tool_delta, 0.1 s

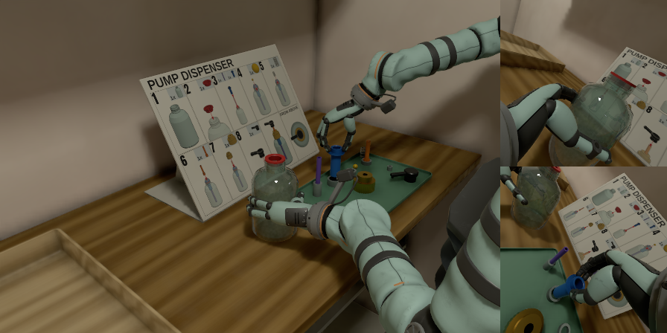R 189 410 905, 0 100 0, -98 0 19, 24, tips 12 20 104, 20 55 105, 6 58 106. L 35 434 717, -24 24 94, 97 0 25, 81, tips 13 17 99, 18 -82 106, 4 -81 107. Base. Camera 513, -1 45 89, 100 2 0

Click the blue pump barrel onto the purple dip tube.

R510507457500500500485t502513496i499493498m499493497 L500500500500500500490t498493502i500512501m500507500 B500500500
